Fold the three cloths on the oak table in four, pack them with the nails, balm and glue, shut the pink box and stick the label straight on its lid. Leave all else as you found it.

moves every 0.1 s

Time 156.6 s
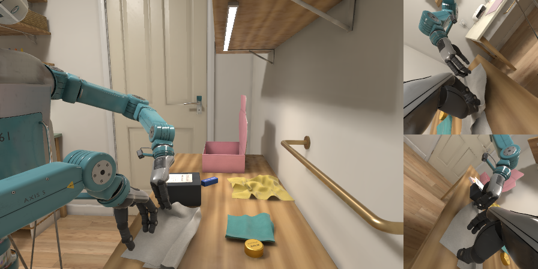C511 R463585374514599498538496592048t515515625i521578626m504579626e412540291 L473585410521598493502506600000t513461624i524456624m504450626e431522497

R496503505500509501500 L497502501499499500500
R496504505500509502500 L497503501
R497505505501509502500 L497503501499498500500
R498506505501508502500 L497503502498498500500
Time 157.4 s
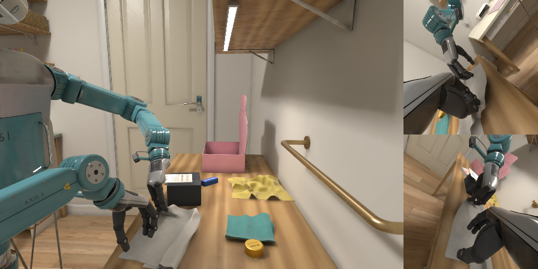C511 R461589377509600497557497582048t515515625i521578626m504579626e409546295 L470587410521597491498510599000t513461624i524456624m504450625e428524499

hold
R499501500500501500500
hold
R500500500
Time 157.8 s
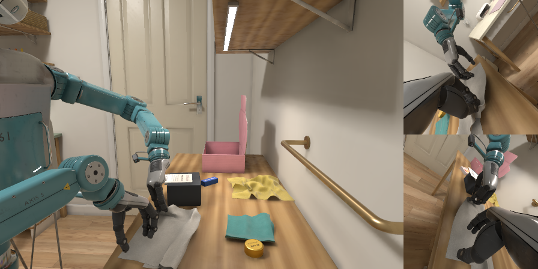C511 R461590377509600497558498581048t515515625i521578626m504579626e409546295 L470588411521597490497510599000t513461624i524456624m504450625e428524500

hold
R500500501t500499500i500501500m500501500
R498501501
R496501502i500501500
R494502503
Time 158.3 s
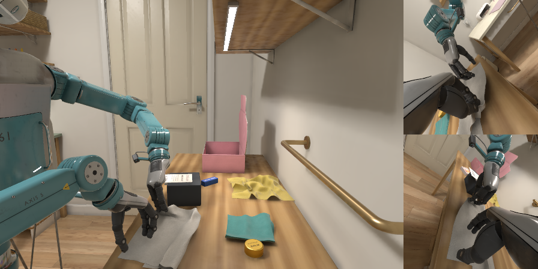C511 R460590378509600497558498581050t515515625i521579626m504579626e409547296 L470588411521597490497510599000t513461624i524456624m504450625e428524500

R494504504
R496506503
R498506502
R499506501
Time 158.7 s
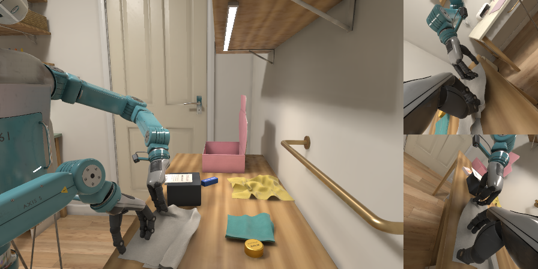C511 R458592379509600497558498581050t515515625i521579626m504579626e408548296 L470588411521597490497510599000t513461624i524456624m504450625e428524500

R500506500
R500505500
hold
Rt501499500
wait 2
Rt501505500i500495500m500494500
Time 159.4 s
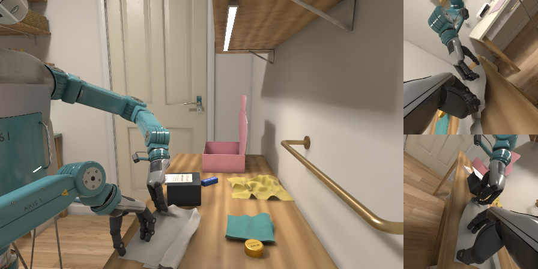C511 R458593379509600496558498581051t514514625i521579626m504579626e408549297 L470588411521597490497510599000t513461624i524456624m504450625e428524500

hold
Ri500495500m500494500
Rt501505500i500494500m500494500
Ri500494500m500494500
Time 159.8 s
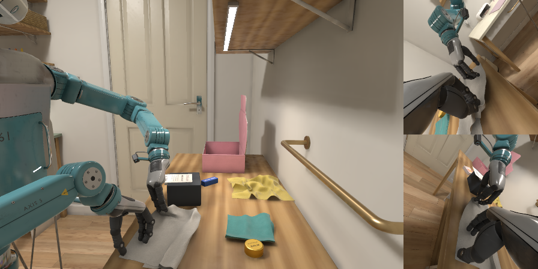C511 R458593379509600496558498581041t515517625i521573626m504572626e408549297 L470588411521597490497510599000t513461624i524456624m504450625e428524500

Rt501505500i500494500m500494500
Rt501505500i500494500m500494500
Rt501506500i500494500m500494500
Rt500506500i500494500m500494500
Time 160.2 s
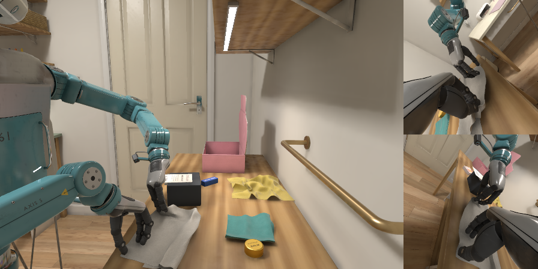C511 R458593379509600496558498581031t515520625i521566626m504565626e408549297 L470588411521597490497510599000t513461624i524456624m504450625e428524500

Rt500507500i500494500m500494500
Rt500507500i500494500m500494500
Rt501507500i500494500m500494500
Rt501507499i500493499m500494499
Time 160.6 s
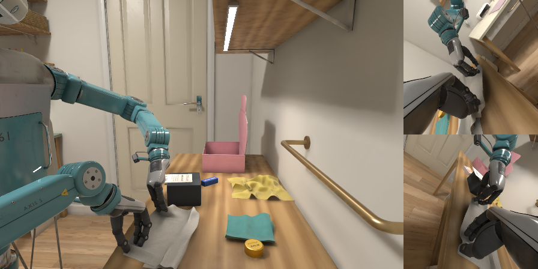C511 R458593379509600496558498581015t514527625i521558626m504556626e408549297 L470588411521597490497510599000t513461624i524456624m504450625e428524500

Rt501507499i500493499m500494499
Rt501507500i500494500m500494500
R500502499i500495500m500495500
Rt500505500i500494499m500496500
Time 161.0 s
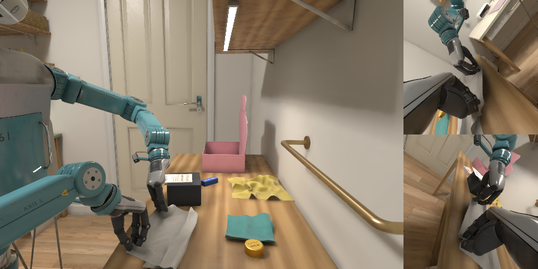C511 R458593379509600497558497581001t515534625i522552626m504549626e408549297 L470588411521597490497510599000t513461624i524456624m504450625e428524500

Rt500506500
Rt500506500m500498500
Rt500504499i499496499
Rt501509497i499494498m500497499
Rt501513496i498491497m500496498
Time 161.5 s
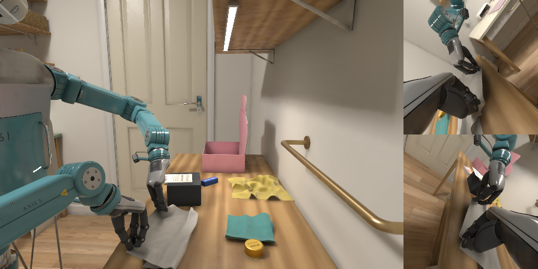C511 R458593379509600497558498581000t515536625i521549625m504547626e408549297 L470588411521597490497510599000t513461624i524456624m504450625e428524500

hold
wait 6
R501500499 L501499500
R501498499 L502497500
R502494500 L503495500
